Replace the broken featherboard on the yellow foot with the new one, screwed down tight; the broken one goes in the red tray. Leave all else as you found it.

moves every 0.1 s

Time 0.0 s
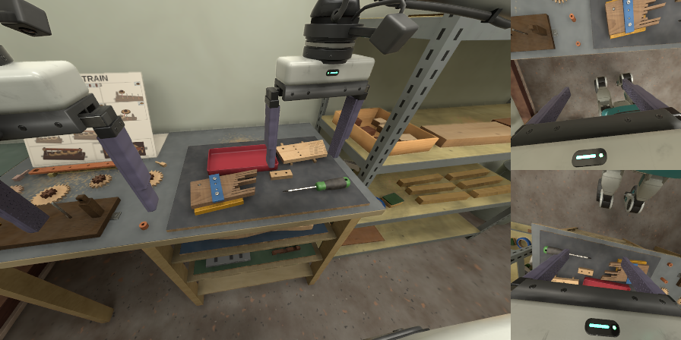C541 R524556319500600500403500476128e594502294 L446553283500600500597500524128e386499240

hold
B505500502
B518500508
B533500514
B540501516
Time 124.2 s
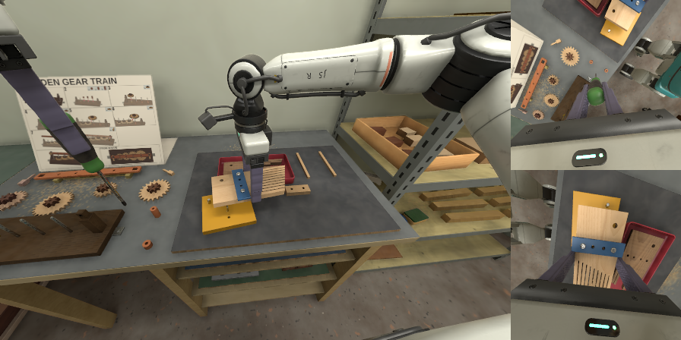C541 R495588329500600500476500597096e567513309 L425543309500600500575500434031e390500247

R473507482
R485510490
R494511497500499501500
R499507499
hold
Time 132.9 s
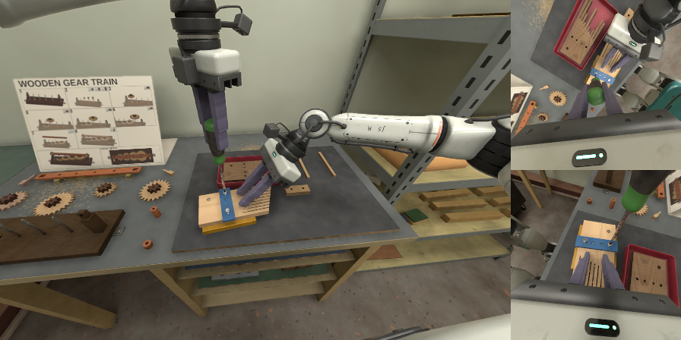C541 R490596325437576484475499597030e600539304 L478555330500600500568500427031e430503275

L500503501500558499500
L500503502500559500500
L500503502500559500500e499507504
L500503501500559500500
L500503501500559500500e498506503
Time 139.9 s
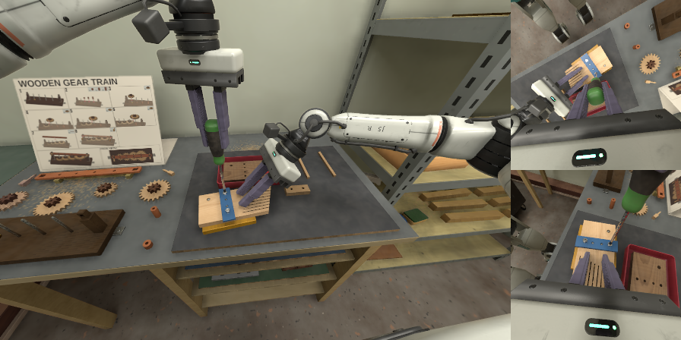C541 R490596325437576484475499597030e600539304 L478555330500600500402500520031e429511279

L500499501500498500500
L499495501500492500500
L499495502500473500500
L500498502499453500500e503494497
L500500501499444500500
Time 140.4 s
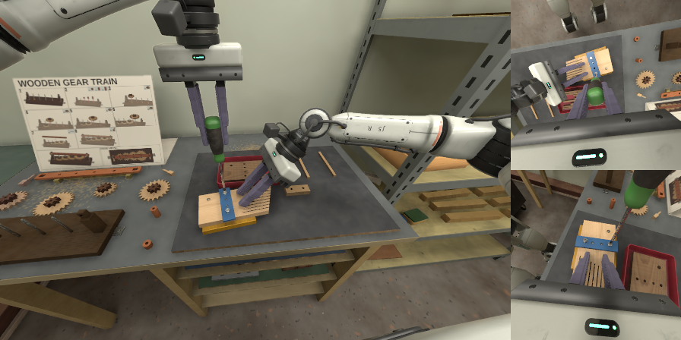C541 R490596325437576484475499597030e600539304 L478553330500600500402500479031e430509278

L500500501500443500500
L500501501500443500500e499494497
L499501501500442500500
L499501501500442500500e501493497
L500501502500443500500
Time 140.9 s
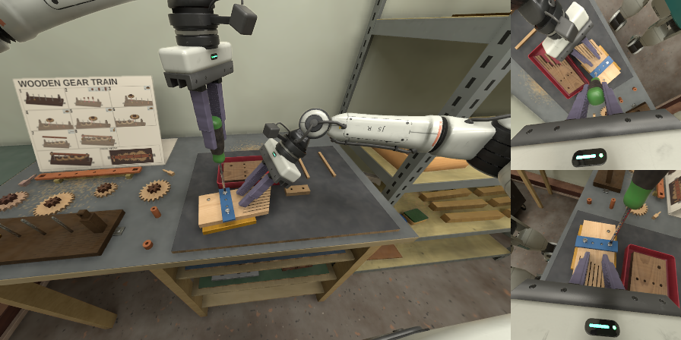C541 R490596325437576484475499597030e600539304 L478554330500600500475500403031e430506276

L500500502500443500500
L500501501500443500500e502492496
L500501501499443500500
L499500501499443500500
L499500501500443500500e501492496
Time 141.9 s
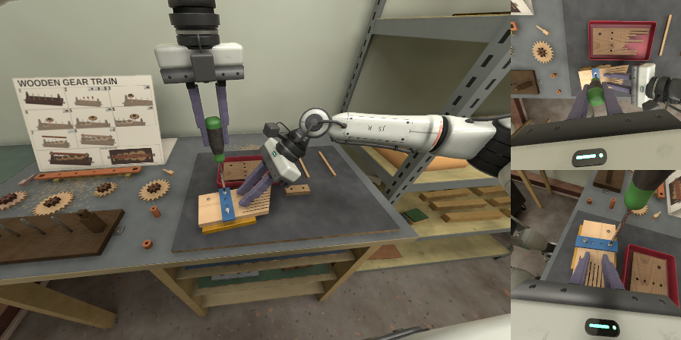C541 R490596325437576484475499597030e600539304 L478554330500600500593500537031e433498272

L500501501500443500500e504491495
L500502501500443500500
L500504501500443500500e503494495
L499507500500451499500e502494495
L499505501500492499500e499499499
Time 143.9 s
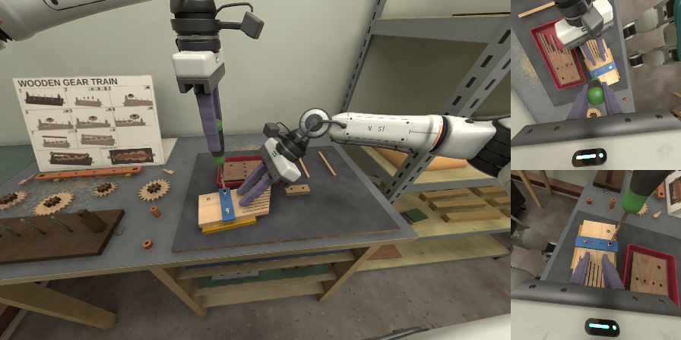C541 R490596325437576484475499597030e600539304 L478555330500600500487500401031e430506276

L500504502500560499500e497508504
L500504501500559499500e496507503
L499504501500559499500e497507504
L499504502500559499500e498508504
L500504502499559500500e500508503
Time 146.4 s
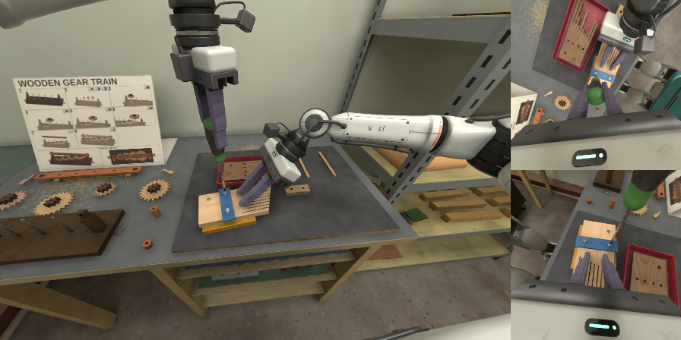C541 R489596325437576484475499597030e600539304 L478554330500600500575500434031e430503275

L500501502500443500500
L500500501499443500500
L499500501499443500500e503492495
L499501501500443500500
L500501501500443500500e503491494
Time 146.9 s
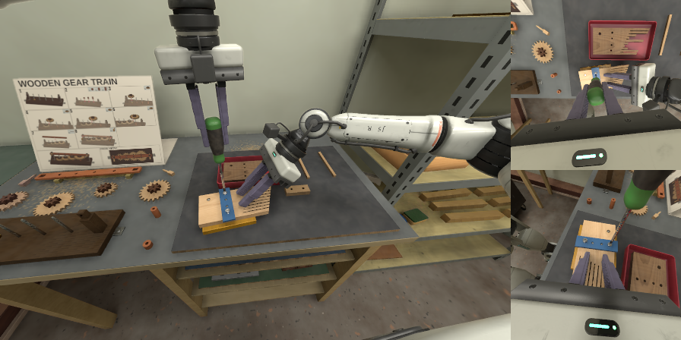C541 R489596325437576484475499597030e600539304 L478554330500600500593500536031e432499273

L500501501500442500500
L499501501500442500500
L499504501500443500500e504492494
L499507501500451500500e504493495
L500505501500492500500e499500499
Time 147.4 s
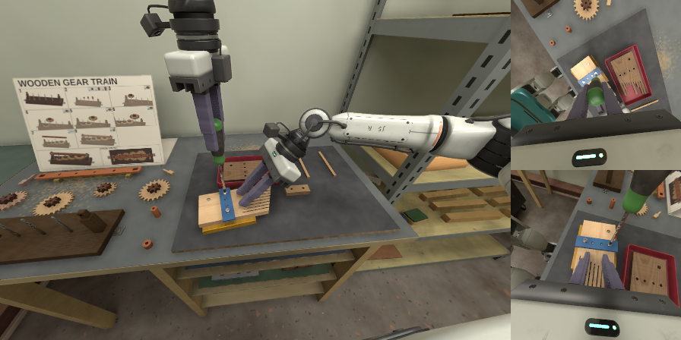C541 R489596325437576484475499597030e600539304 L478555330500600500514500599031e434495270

L500504502500536500500e495506504
L500504502500555500500e494509506
L499504502500559499500e494509506
L499504502500559499500e493510506
L500504502500559500500e494510506
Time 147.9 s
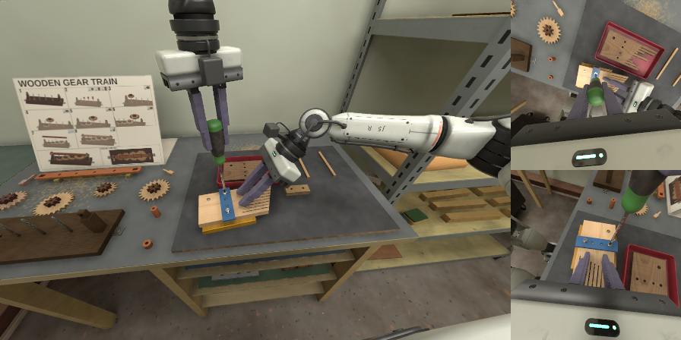C541 R490596325437576484475499597030e600539304 L478555330500600500586500550031e432498272

L500504502500560500500e496509505
L500504502500560500500e496509505
L500504502500559499500e495510505
L500504502500559499500e496509505
L500504502500560499500e496509505
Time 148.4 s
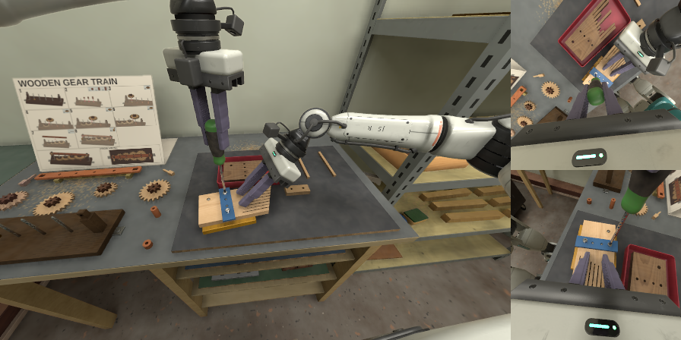C541 R490596325437576484475499597030e600539304 L478555330500600500583500444031e431502275

L500504502500560499500e496509505
L500504501500559499500e496509505
L500504501500559499500e496508504
L500504501500560499500e496508504
L500504502500560499500e497509504
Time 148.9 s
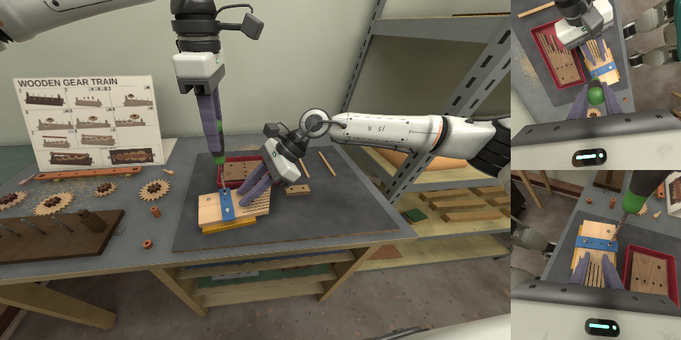C541 R490596325437576484475499597030e600539304 L478555330500600500486500401031e429506277

L500504502500559499500e498508504
L500504502500559499500e498507504
L500504501500559499500e496507503
L499504501500559499500e496507503
L499504502500560500500e498508503
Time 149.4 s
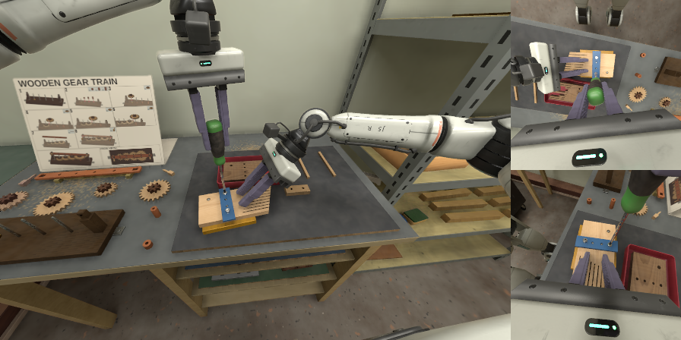C541 R489596325437576484475499597030e600539304 L478555330500600500405500468031e429509278

L500504502499556500500e500508503
L500504502499535500500
hold
hold
L499504501500501499500
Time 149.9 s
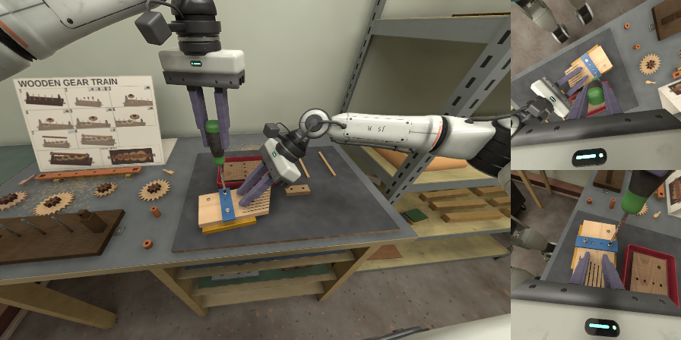C541 R489596325437576484475499597030e600539304 L478555330499600500402499520031e429511279

hold
hold
L500499502499498500500
L500496502499492500500
L500495501500472500500
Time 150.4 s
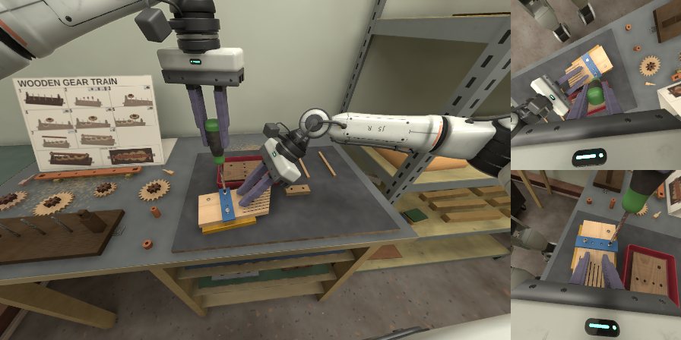C541 R489596325437576484475499597030e600539304 L478554330500600500401500514031e429511278

L499497501500453500500e500494497
L499500501500445500500
L500501501500443500500
L500501502500442500500e501493497
L500501502500442500500
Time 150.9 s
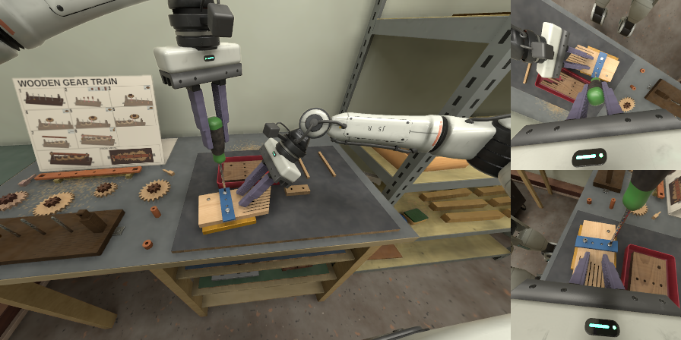C541 R490596325437576484475499597030e600539304 L478554330500600500436500423031e429508277

L500500501500443500500
L500500501499443500500e502494497
L499501501499443500500
L500501501500443500500e502493497
L500501502500442500500
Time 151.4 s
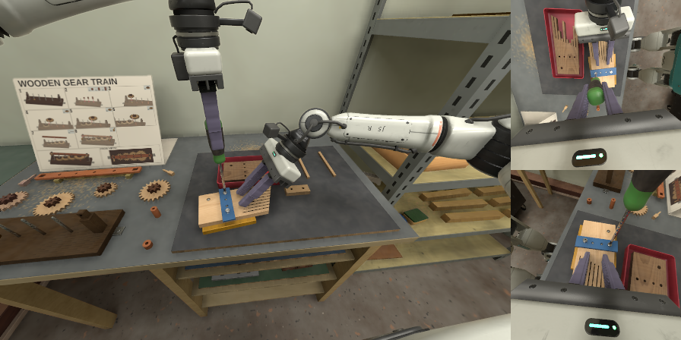C541 R489596325437576484475499597030e600539304 L478554330500600500539500408031e430504276

L499500501500442500500e503492497
L499501501499443500500
L500501501500443500500e503492496
L500501502500443500500
L499500501500443500500
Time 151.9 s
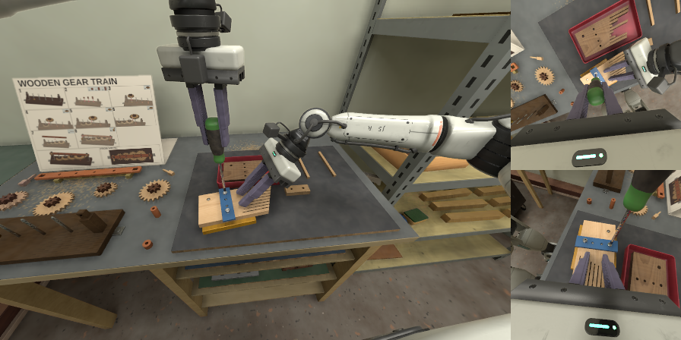C541 R489596325437576484475499597030e600539304 L478554331500600500600500493031e432501274

L499500501500443500500e503492495
L499501501500443500500
L500501501500442500500e504491495
L500502501500442500500
L500504501500443500500e504492495
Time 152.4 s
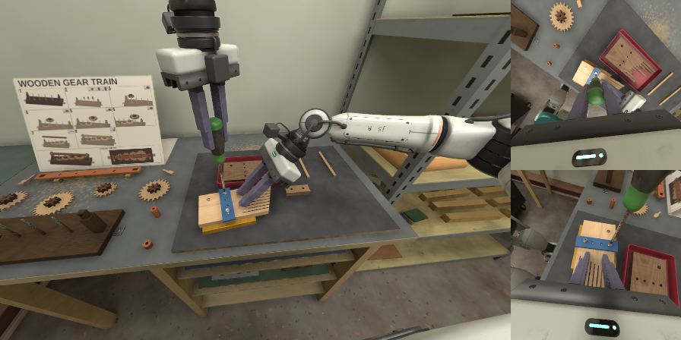C541 R489596325437576484475499597030e600539304 L478554330500600500551500586031e433496271

L499507501500451499500e503493496
L499505502500492499500e499499499
L500504502500536500500
L500504502500555500500
L500504502500559499500e493509505
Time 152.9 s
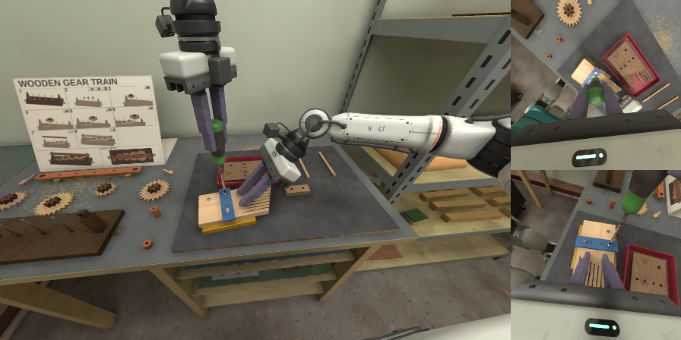C541 R489596325437576484475499597030e600539304 L478555330500600500557500582031e433497272

L499504502500559499500e494508504
L500504502500559500500e495509505
L500504502500560500500e495510506
L500504502500560499500e495510505
L500504502500559499500e495509504
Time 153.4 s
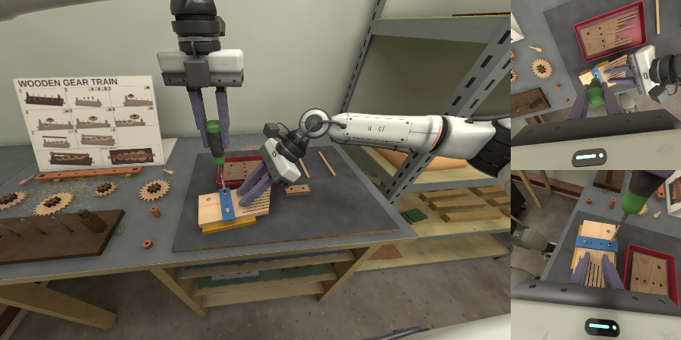C541 R489596325437576484475499597030e600539304 L478555330500600500599500485031e431501274

L500504502500559499500e495509505
L500504502500560499500e495509505
L500504501500560499500e496509504
L500504501500559499500e496509504
L500504502500559499500e496509504
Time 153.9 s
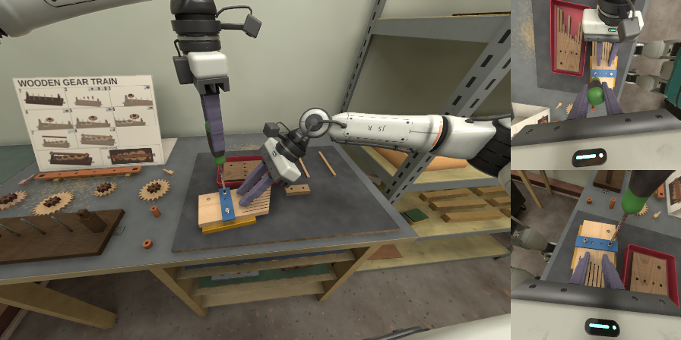C541 R490596325437576484475499597030e600539304 L478555330499600500531500405031e430505276

L500504502500560499500e496508504
L500504501500560499500e496508504
L500504501500559499500e497508504
L500504502500559499500e498508504
L499504502499559499500e498508503
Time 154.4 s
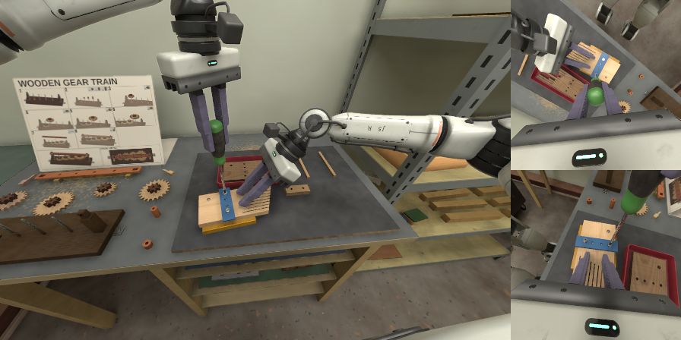C541 R489596325437576484475499597030e600539304 L478555330500600500428500431031e429508278

L499504502500559499500e498507504
L500504501500560500500e498508503
L500504501500556500500e499507503
L499504502500535499500
L499504502
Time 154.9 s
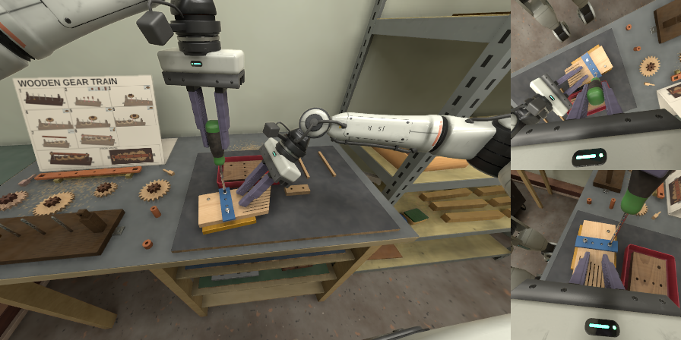C541 R489596325437576484475499597030e600539304 L478555330500600500402500519031e429511279

hold
hold
L500500502499498500500
L500496502499492500500
L500495501500473500500
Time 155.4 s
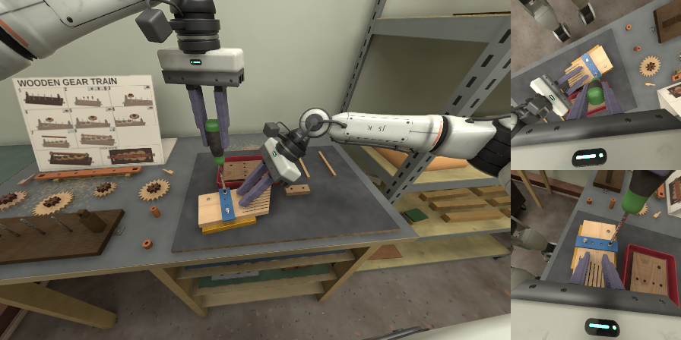C541 R489596325437576484475499597030e600539304 L478555330500600499401500514031e430511279

L500497501501453500500e500493497
L499500501500444500500
L499501501500443500500
L500501502500443500500e501494498
L500500502500442500500
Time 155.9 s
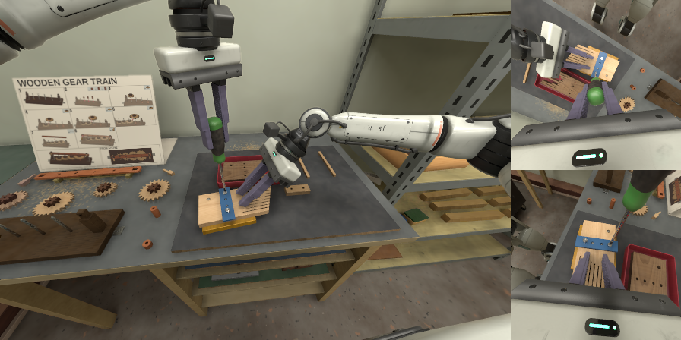C541 R490596325437576484475499597030e600539304 L478554330500600500435500424031e430508277

L500500501500442500500e501493497
L500501501499443500500
L499501501499443500500e502493497
L500501501500443500500
L500500501500443500500
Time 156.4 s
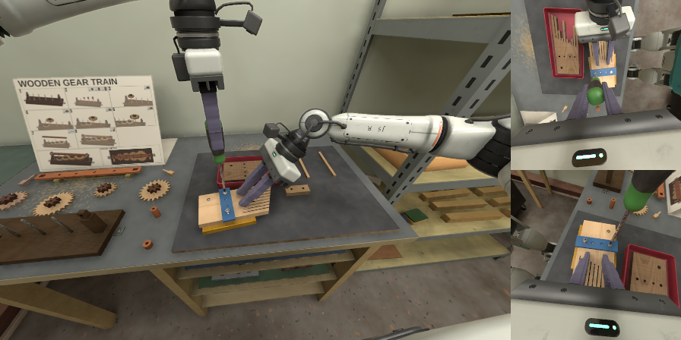C541 R489596325437576484475499597030e600539304 L478554330500600500539500408031e430505276

L499500501500443500500e502493496
L499501502500442500500
L500501502500442500500e502493496
L500501501500443500500
L499501501500443500500e503492495
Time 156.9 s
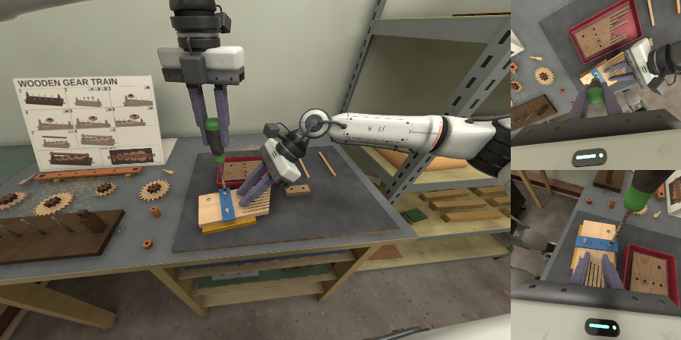C541 R489596325437576484475499597030e600539304 L478554330500600500600500494031e431501274

L499501501500443500500
L500500501500443499500e503492495
L500500501500443499500
L499501501499443500500e504492495
L499506501500443500500
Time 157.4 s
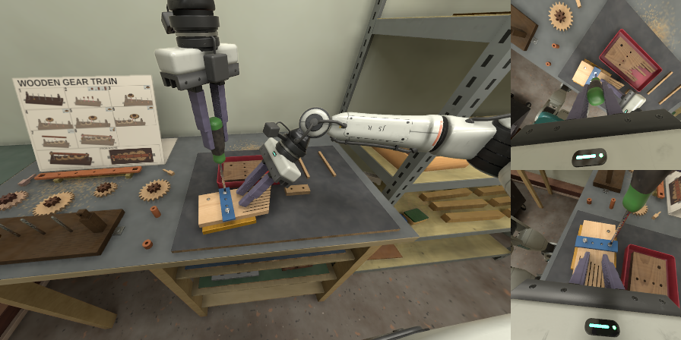C541 R490596325437576484475499597030e600539304 L478554330500600500551500586031e433496271

L500509501500446500500
L500507502500467500500
L500506502500489500500
hold
hold
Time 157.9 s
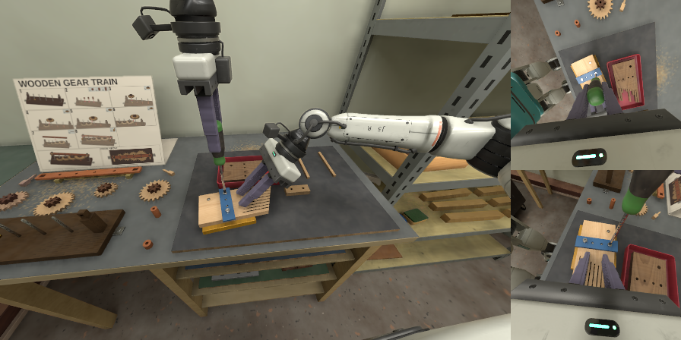C541 R489596325437576484475499597030e600539304 L478556330500600500501500600031e434495271

L499506502500525500500e497503501
L499506502500550500500e495507504
L499506502500559500500e493509506
L500506503500560500500e494510506
L500506503500559500500e495510506
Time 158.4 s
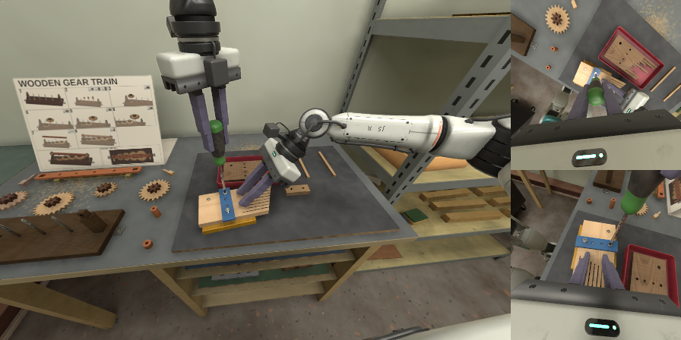C541 R489596325437576484475499597030e600539304 L478555330500600500574500568031e432498272

L500506503500559500500e494510506
L500506502500559499500e494510506
L499506502500559499500e494510505
L500506502500560499500e495510505
L500506502500560499500e495510506
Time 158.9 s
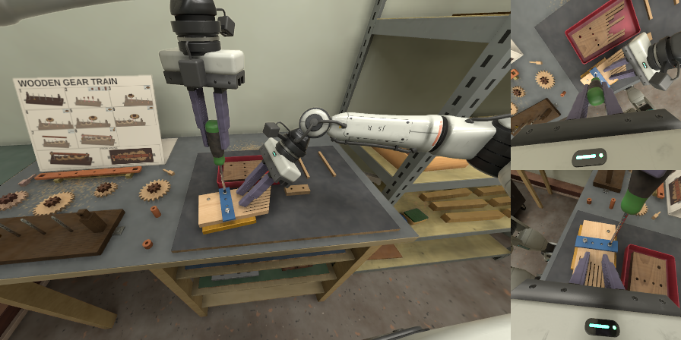C541 R489596325437576484475499597030e600539304 L478555330500600500593500464031e431502275

L500506502500559499500e496509506
L500506502500559499500e496509505
L500506502500560499500e496510505
L500506502500560499500e496509504
L500506502500559499500e496509504
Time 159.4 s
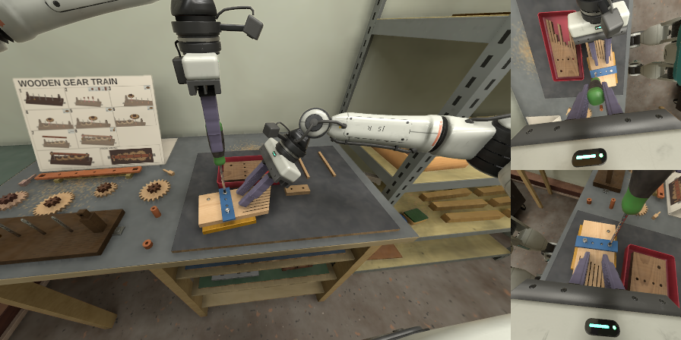C541 R489596325437576484475499597030e600539304 L478555330499600500509500400031e430506276

L500506502500559499500e496509504
L500506502500560499500e496509504
L500506502500560499500e496509504
L500506502500559499500e497508504
L499506502500559499500e496507503
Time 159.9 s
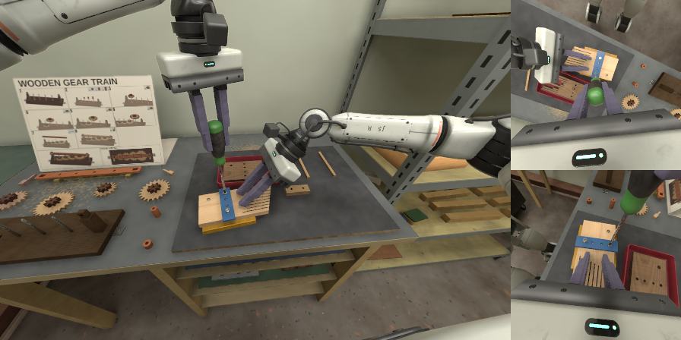C541 R489596325437576484475499597030e600539304 L478556330500600500415500448031e429509278

L499506502500559499500e497508504
L500506502500555500500e498509503
L500506502500535500500e498506502
hold
L499506502499503499500
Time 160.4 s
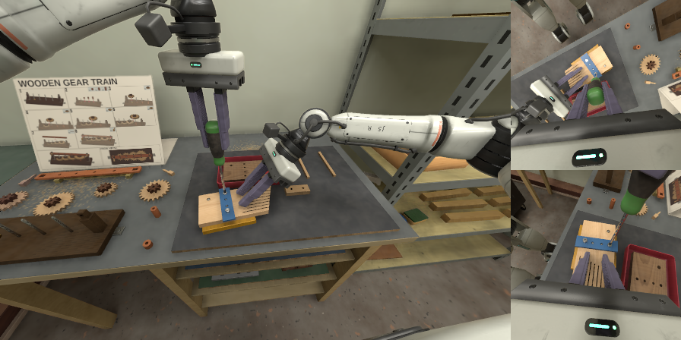C541 R489596325437576484475499597030e600539304 L478556330500600500402500519031e429511279

hold
hold
L500501502500498500500
L500496502500492500500
L500495502500472500500
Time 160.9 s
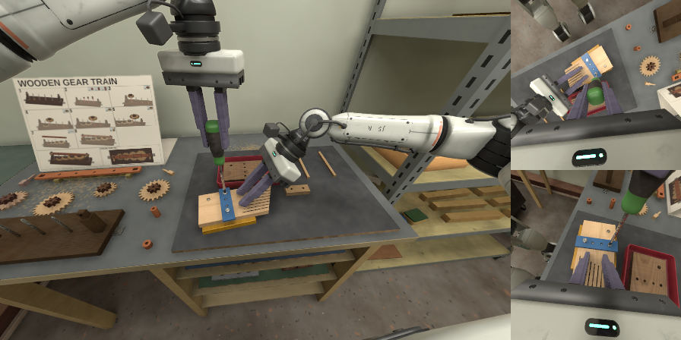C541 R489596325437576484475499597030e600539304 L478555330500600500401500514031e429511279

L500497501500453500500e501494498
L499500501500445500500
L499501501500443500500e500494497
L500501501500442500500
L500500501500442500500
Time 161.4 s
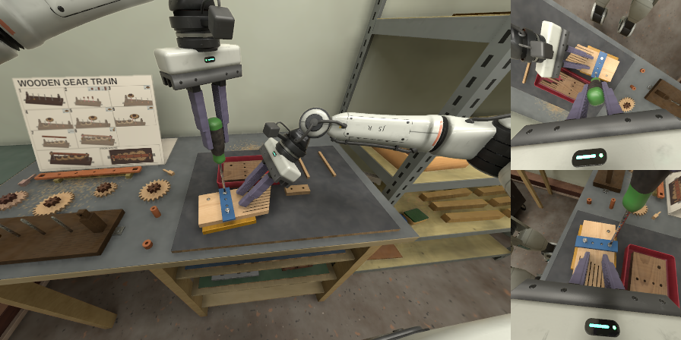C541 R489596325437576484475499597030e600539304 L478554330500600500436500423031e430508277

L500501501500443500500e501493497
L499501502499443500500
L500500502500443500500
L500501501500443500500e501493497
L499501501500443500500
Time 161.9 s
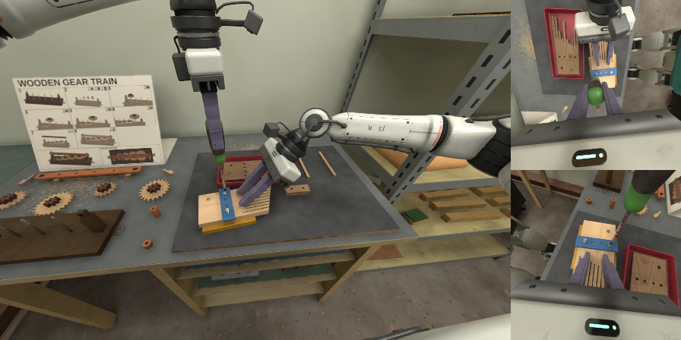C541 R489596325437576484475499597030e600539304 L478554330500600500539500408031e430505276

L499500501500442500500e501492496
L500501501499442500500
L500501501500443500500e503493496
L499501502500443500500
L499500501500443499500e502492496
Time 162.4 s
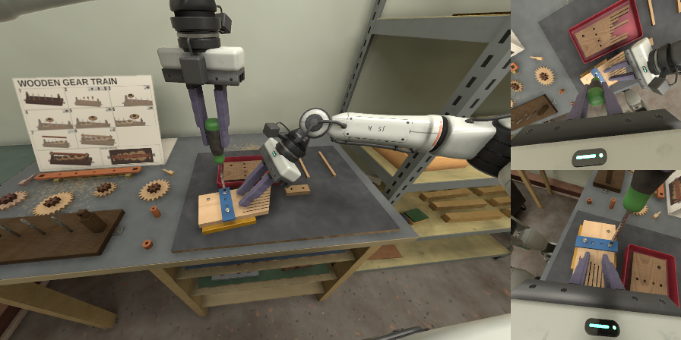C541 R489596325437576484475499597030e600539304 L478554331500600500600500494031e431501274

L500500501500443500500
L500500501500443500500
L500501501500443500500e503491495
L499502501500442500500
L499506501500442500500e503492495
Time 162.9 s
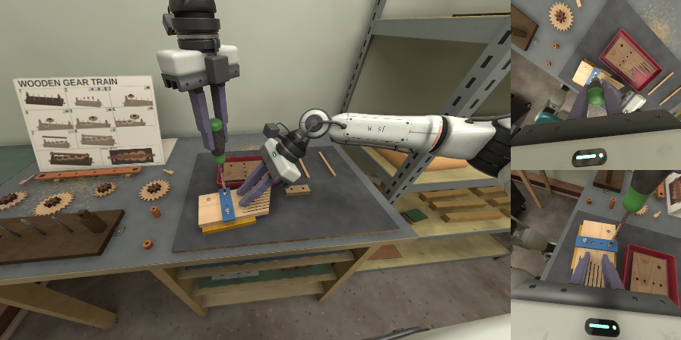C541 R489596325437576484475499597030e600539304 L478555331500600500551500586031e433497272

L500509501500447500500e503494495
L499507502500467500500e501497497
hold
L500506502500499500500
hold
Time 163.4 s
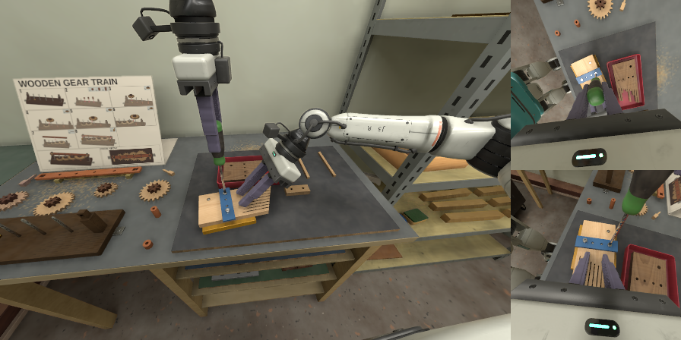C541 R489596325437576484475499597030e600539304 L478556331500600500501500600031e434495270

L500506502500504500500
L499506502500522500500
L499507502500542500500
L499507502500550499500e493508504
L499507502500551499500e495506504
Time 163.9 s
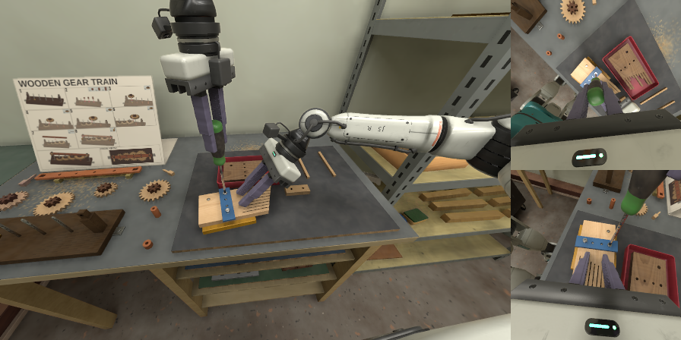C541 R489596325437576484475499597030e600539304 L478556330500600500550500587031e433497272

L500507502500546500500
L500507502500540500500
L500507503500537500500
L500507503500537500500
L500507502500537500500e496505503
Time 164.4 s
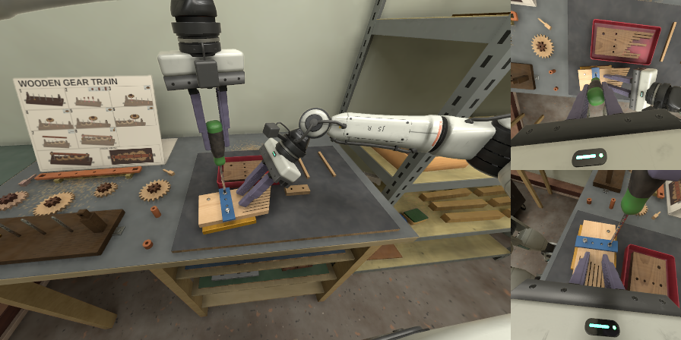C541 R489596325437576484475499597030e600539304 L478556331500600500596501528031e431501274

L500507502500537499500e496504502
L500507502500537499500
L500507503500537499500
L500507503500537499500
L500507502500537499500
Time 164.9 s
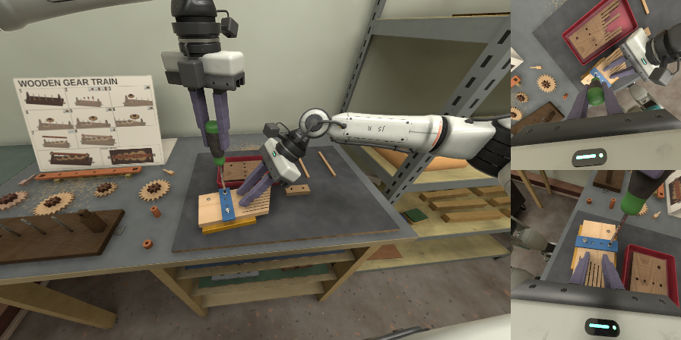C541 R489596325437576484475499597030e600539304 L478556331500600500592500461031e430503275

L500507502500538499500e496505502
L500507502500538499500e497504502
L500507502500537499500e497506504
L500507502500537499500e496507504
L500507502500538499500e496507503
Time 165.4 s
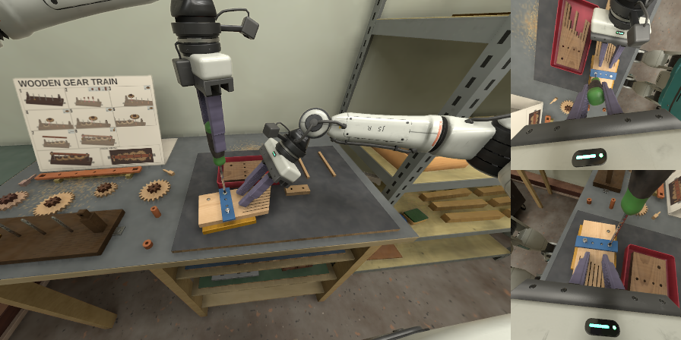C541 R489596325437576484475499597030e600539304 L478556330500600500547500412031e430505276

L500507502500537500500
L500507502500529500500
L500507502500520499500
R500501501500500500500 L500501502500497500500
L500501502
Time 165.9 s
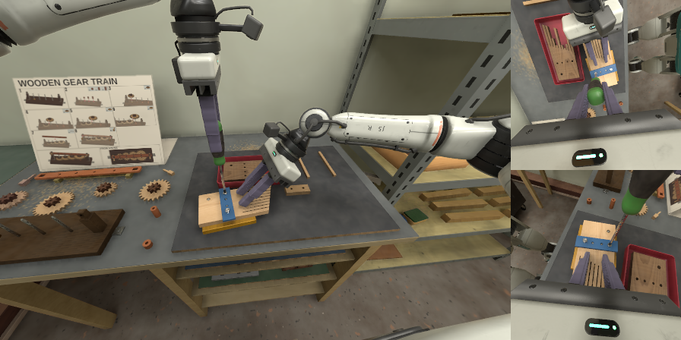C541 R490596325437576484475500597030e600539304 L478555330500600500515500401031e430506276

L500501501500498500500
hold
hold
R500504500500500499500 L499501501500496500500
R500507500 L499501500501493500500
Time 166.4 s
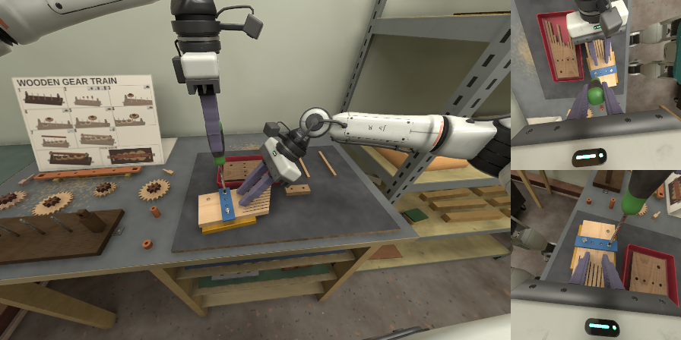C541 R490596325437576484475499597030e600539304 L478556330500600499520499402031e430506276

R500510500500500499500 L499498500501495500500
R501512499500500498500 L499494500500495500500
R501513499 L501493498500477500500e502491496
L502495495500457500500e500489493
L503497490500448500500e496489492
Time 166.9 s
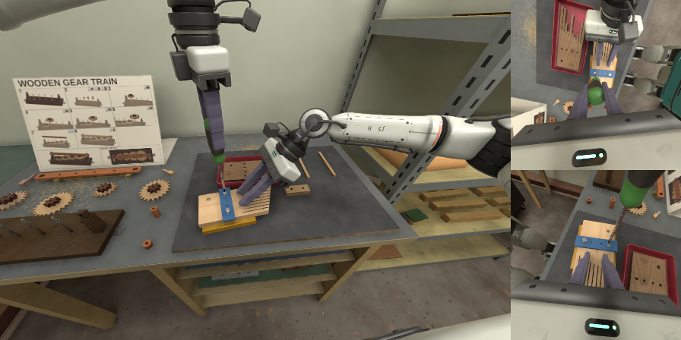C541 R489596325437576484475499597030e600539304 L478553329500600501556501417031e429503275

L503499485499446499500e493489492
L504500483500446499500e492487490
L505501481500447500500e493486489
L505501481499447500500e496485488
L504500484499446499500e498484487
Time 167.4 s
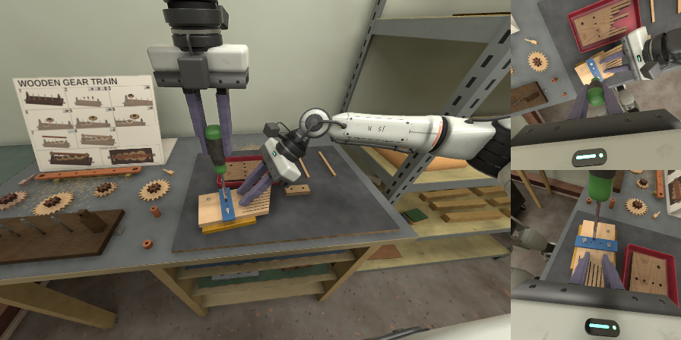C541 R489596325437576484475499597030e600539304 L481553319499600501600500504031e426496269

L503500488499446499500e500486488
L501500492499446500500e502487489
L500500497500446500500e505487490
L500500501500447500500
L500500501500447500500e508488491
